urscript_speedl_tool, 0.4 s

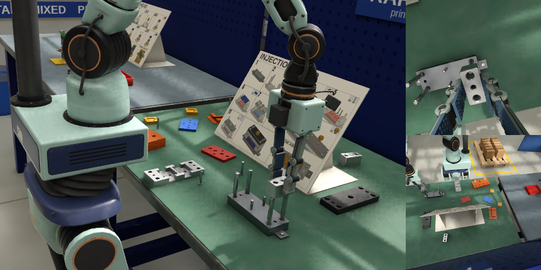R 197 425 807, -1 100 0, 54 0 -84, 27. Base. Camera 548, 3 39 92, 100 -8 0

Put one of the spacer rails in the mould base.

speedl(in_tool([-0.002, 0.002, 0.011, 0.00, 0.00, 0.00]), a=5)
rq_move(254)
set_base([0.000, 0.000, 0.000])
